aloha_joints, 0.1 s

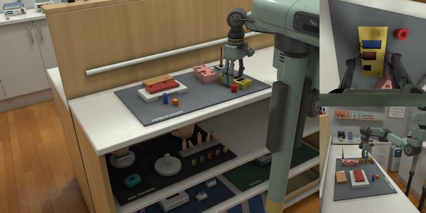R joints 64 101 -76 117 -74 97 -144, 643 -29 33, 0 0 -100, -32 95 0, 56. Torso joints 578. Base. Camera -405 555 525, 87 -21 -45, -28 -96 -8
[1.116, 1.760, -1.324, 2.037, -1.291, 1.701, -2.509, 0.46, 0.578, 0.000, 0.000, 0.000]

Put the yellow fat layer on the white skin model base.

[1.116, 1.760, -1.324, 2.037, -1.291, 1.701, -2.509, 0.40, 0.578, 0.000, 0.000, 0.000]
